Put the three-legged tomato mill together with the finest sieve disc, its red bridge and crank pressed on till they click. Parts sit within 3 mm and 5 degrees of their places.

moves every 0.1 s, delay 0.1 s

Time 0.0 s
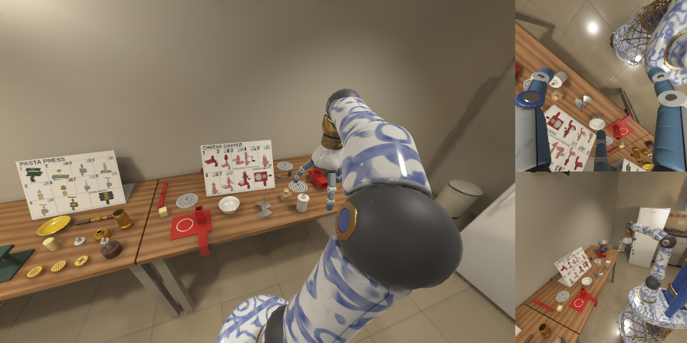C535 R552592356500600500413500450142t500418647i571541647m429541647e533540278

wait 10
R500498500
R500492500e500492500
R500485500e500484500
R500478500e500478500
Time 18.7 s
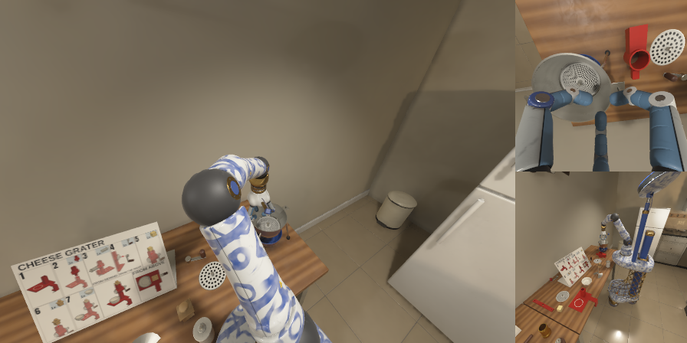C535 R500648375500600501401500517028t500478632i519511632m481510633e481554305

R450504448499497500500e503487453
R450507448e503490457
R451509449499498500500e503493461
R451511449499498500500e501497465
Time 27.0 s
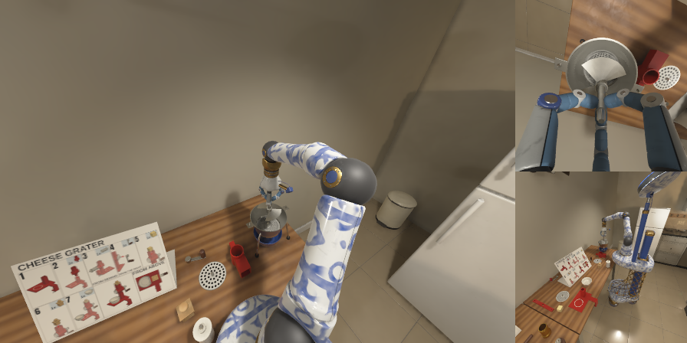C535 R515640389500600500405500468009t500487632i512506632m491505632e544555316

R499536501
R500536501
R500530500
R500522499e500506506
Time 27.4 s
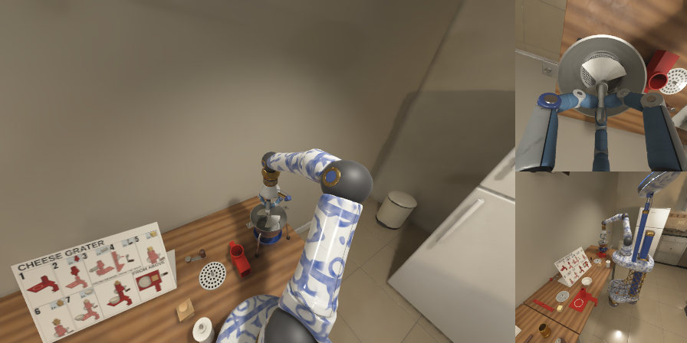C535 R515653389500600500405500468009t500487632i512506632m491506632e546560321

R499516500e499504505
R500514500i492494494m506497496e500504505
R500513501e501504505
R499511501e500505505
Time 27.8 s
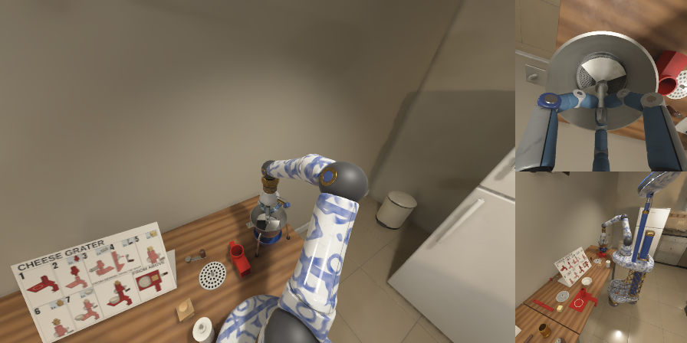C535 R515661389500600500405500468009t500487632i512506632m491505632e546562324

R498506501e500503503
Re500500501
hold
hold
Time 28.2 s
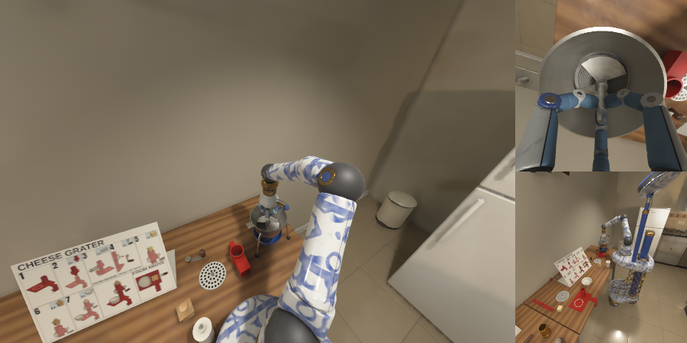C535 R514665390500600500405500468009t500487632i512506632m490505632e546563326

Rt500504497i494495495m505497497
Rt500501499i498498499m502499499
R501498500t500499500i501500500m499500500
Rt500499500i501501500m499501500
Rt500498500i501501500m498501500
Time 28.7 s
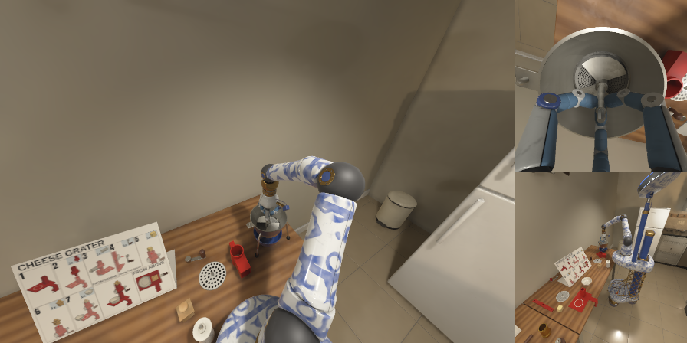C535 R514665390500600500405500468011t500486632i513507633m490505633e546563326

R500498500t500498499i502501499m498502499
R500491500t500495499i505503499m494504499
R500482500t500494500i506504500m493504500
R499473500i504503501
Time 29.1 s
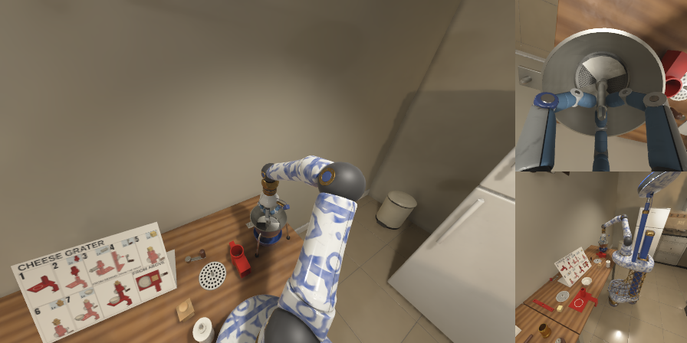C535 R514663390500600500405500468017t500483632i515508632m487507632e546563325

R499467499
R500470500
R500478500m499501500e496492491
R500488500
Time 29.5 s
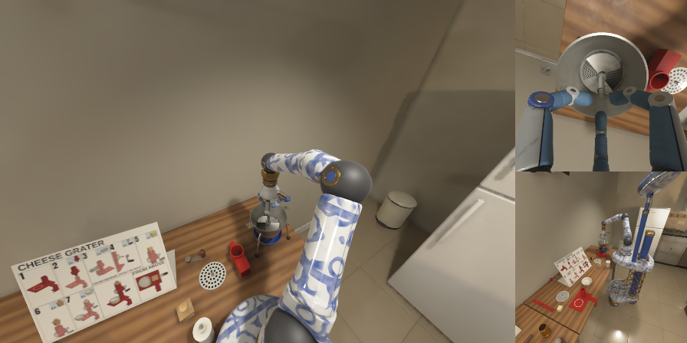C535 R514651390500600500405500468027t500478632i519511633m481510632e546559321

hold
hold
hold
B498502500
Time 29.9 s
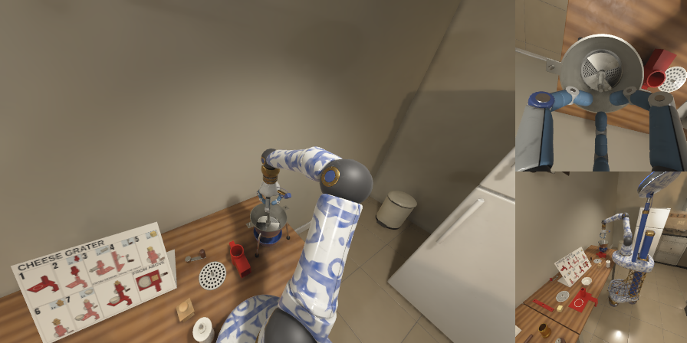C535 R514648390500600500405500468028t500478632i519511633m481511632e545558319

B492507500
B485515500
B477523499
B472528499
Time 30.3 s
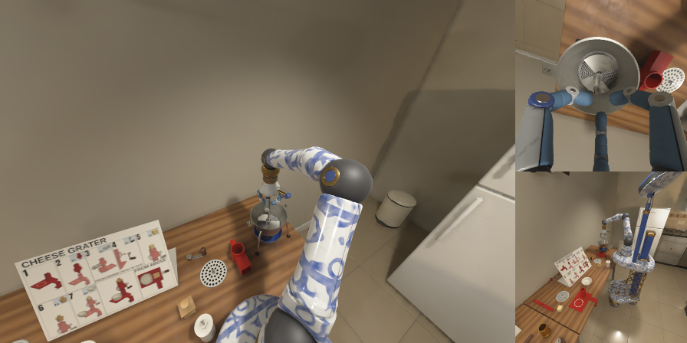C535 R514648389500600500405500468028t500478632i519511633m481511632e544558319

B469530499
B470529499
B473527499
B479522499
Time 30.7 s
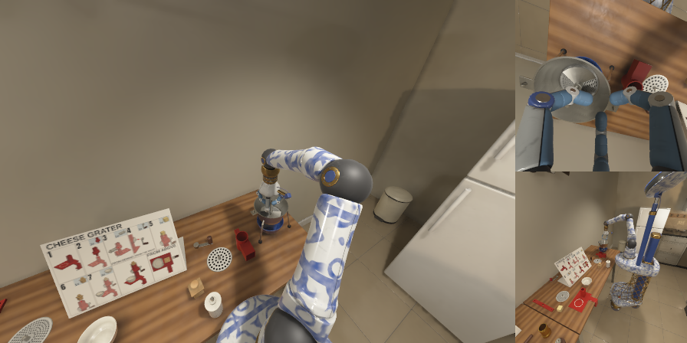C535 R514648390500600500405500468028t500478632i519511633m481511632e545558320

B486514500
B494506500
B499504500
B500507500
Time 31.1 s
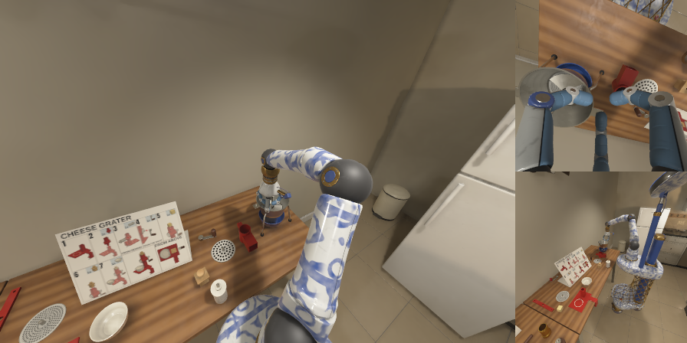C535 R514648390500600500405500468028t500478632i519511633m481511632e545558320

B500514500
B500520500
B501526499
B501530499
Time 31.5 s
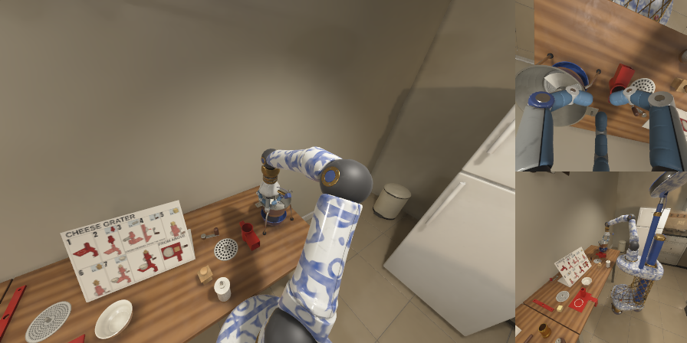C535 R514648390500600500405500468028t500478632i519511633m481511632e544558320

B500535499
B500540499
B501545499
B501549499
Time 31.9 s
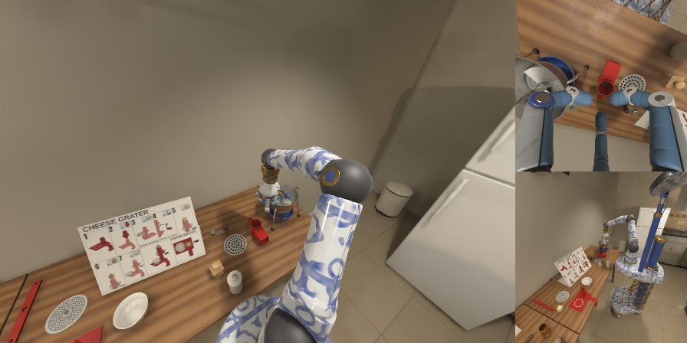C535 R514648390500600500405500468028t500478632i519511633m481511632e544558320

B501553499
B501555499
B501558499
B500559499
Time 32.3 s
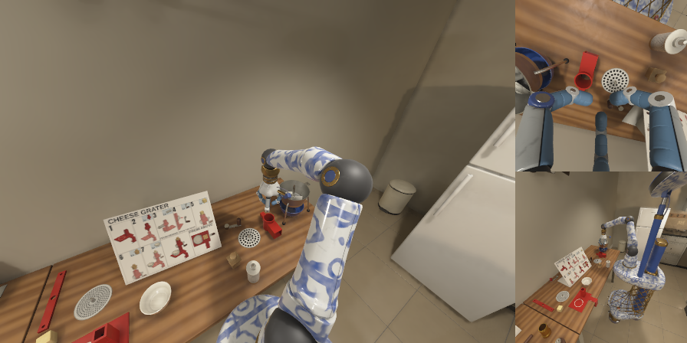C535 R514648390500600500405500468028t500478632i519511633m481511632e544558320

B501560499
B501562499
B501562499
B501562499
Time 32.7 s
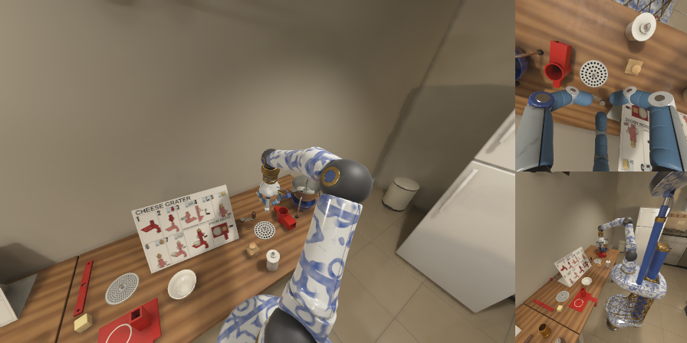C535 R514648390500600500405500468028t500478632i519511633m481511632e545558320

B501561499
B501559499
B501556499
B501554499
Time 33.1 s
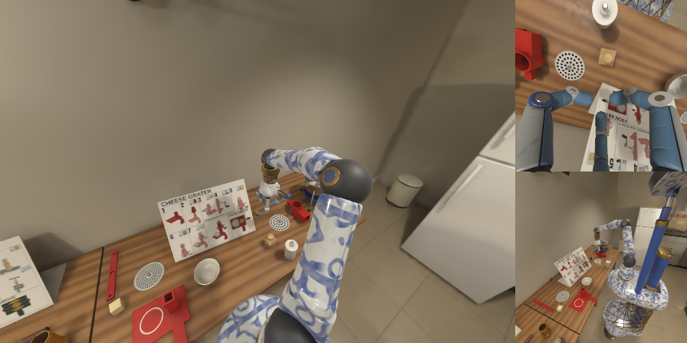C535 R514648390500600500405500468028t500478632i519511633m481511632e545558320

B500552499
B500549499
B501544499
B501539499
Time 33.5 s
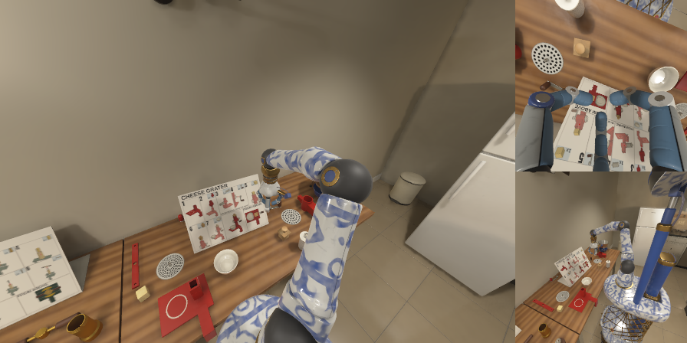C535 R514648390500600500405500468028t500478632i519511633m481511632e545558320

B501534500
B500530500
B500525500
B500519499
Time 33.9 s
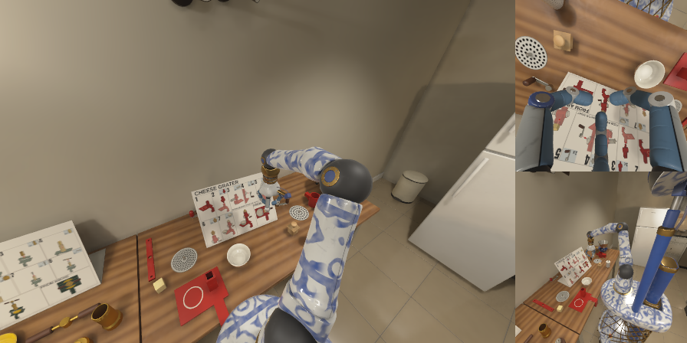C535 R514648390500600500405500468028t500478632i519511633m481511632e545558320

B500512500
B500506500
B503504500
B510510500
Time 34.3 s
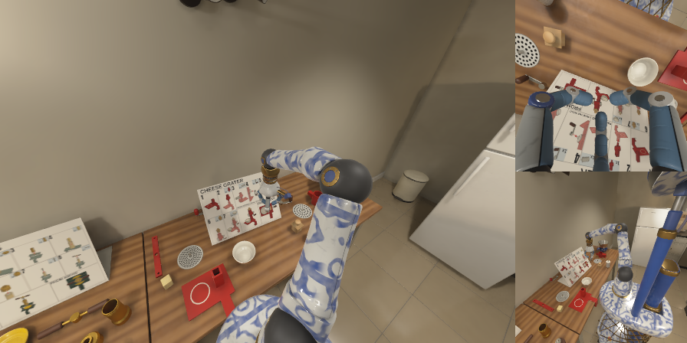C535 R514648390500600500405500468028t500478632i519511633m481511632e545558320

B521519500
B530527500
B536531499
B536533499
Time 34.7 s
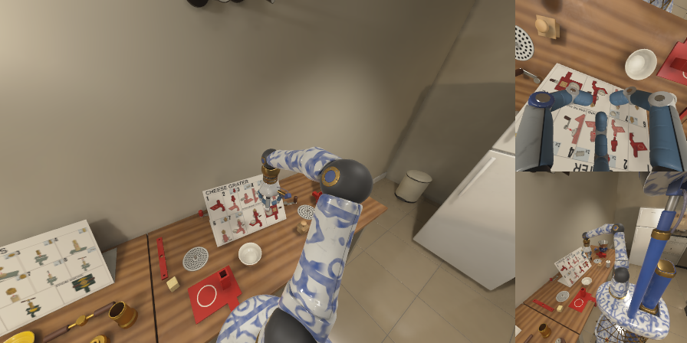C535 R514648390500600500405500468028t500478632i519511633m481511632e545558320

B533530500
B526524500
B516514500
hold
